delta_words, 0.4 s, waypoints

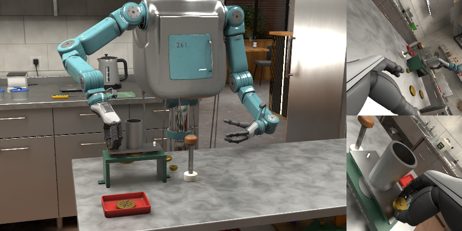R -198 424 1358, 0 100 1, 59 1 -81, 20, tips 13 30 124, 21 66 125, 4 63 125. L 221 459 1690, -99 -13 -1, 3 -31 95, 96, tips 15 12 123, 21 -106 124, 4 -106 125. Base. Camera 556, 0 23 97, 100 -1 0

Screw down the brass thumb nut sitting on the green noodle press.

R right 1 up 1 near 1 cw 28 close 16t506531487i499479492m501489495 L right 1 B500500500
